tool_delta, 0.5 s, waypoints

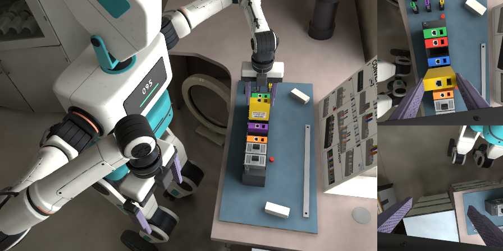R -146 725 352, 0 100 0, 48 0 88, 128. L 144 925 812, 0 100 0, 99 0 -16, 69. Base. Camera 1138, -9 78 62, 99 11 0

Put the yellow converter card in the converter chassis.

R500500500 L500499554500500502487 B500500500
